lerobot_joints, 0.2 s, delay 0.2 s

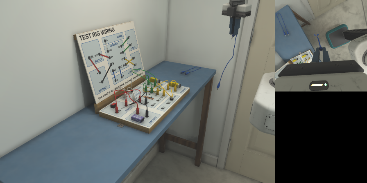R joints 36 1 131 -8 47 80, 330 -228 1143, -4 -10 -99, -93 36 0, 10. Torso joints 613. Base. Camera 138 908 1346, 48 -77 -43, -85 -53 0
{"j1.pos": 36.4, "j2.pos": 1.1, "j3.pos": 130.6, "j4.pos": -8.3, "j5.pos": 47.1, "j6.pos": 80.3, "grip.pos": 9, "t1.pos": 612.7, "forward.pos": 0.0, "left.pos": 0.0, "turn_left.pos": 0.0}

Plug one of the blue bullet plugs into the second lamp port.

{"j1.pos": 25.5, "j2.pos": 9.4, "j3.pos": 138.8, "j4.pos": -29.0, "j5.pos": 33.9, "j6.pos": 109.7, "grip.pos": 0, "t1.pos": 612.7, "forward.pos": -0.2, "left.pos": 0.0, "turn_left.pos": 0.0}
